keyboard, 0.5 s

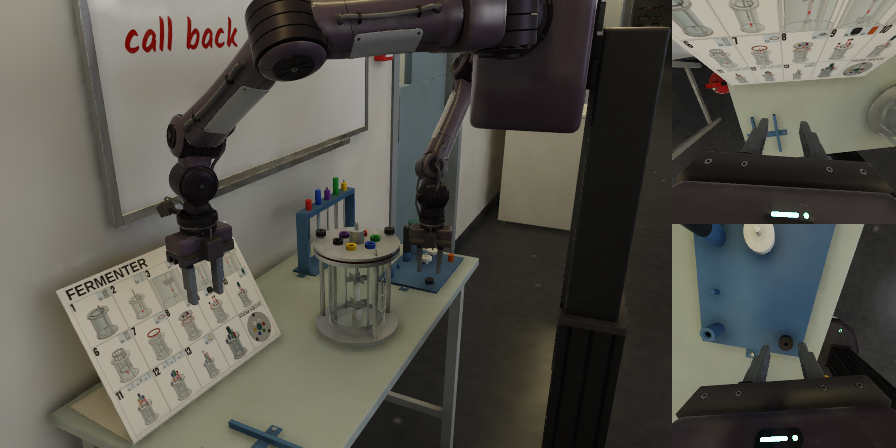R 247 632 1363, -1 100 0, 98 1 -22, 40. L -244 451 882, 0 100 0, 66 0 75, 44. Base. Camera 691, -1 34 94, 100 2 0

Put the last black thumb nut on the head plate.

R> d2 f19 s2 l1
